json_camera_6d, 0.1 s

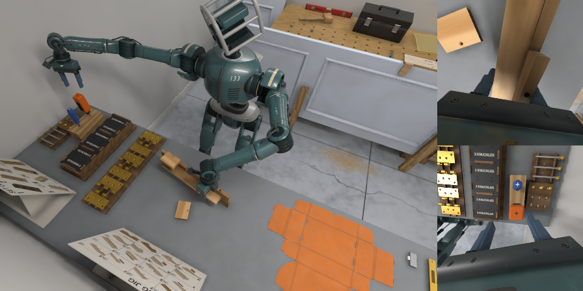R -728 -307 1179, -2 75 66, -99 -12 10, 66. L -48 218 1094, -2 60 80, 60 -63 49, 58. Base. Camera 1067, 2 -60 -80
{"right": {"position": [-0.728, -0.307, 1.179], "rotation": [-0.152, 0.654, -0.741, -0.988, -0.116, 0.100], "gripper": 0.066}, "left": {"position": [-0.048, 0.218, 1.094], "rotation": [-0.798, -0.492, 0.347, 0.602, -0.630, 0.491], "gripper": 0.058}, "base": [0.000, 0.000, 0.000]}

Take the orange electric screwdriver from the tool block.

{"right": {"position": [-0.740, -0.302, 1.197], "rotation": [-0.328, 0.614, -0.718, -0.941, -0.283, 0.188], "gripper": 0.066}, "left": {"position": [-0.048, 0.218, 1.094], "rotation": [-0.799, -0.491, 0.348, 0.601, -0.631, 0.491], "gripper": 0.018}, "base": [0.000, 0.000, 0.000]}
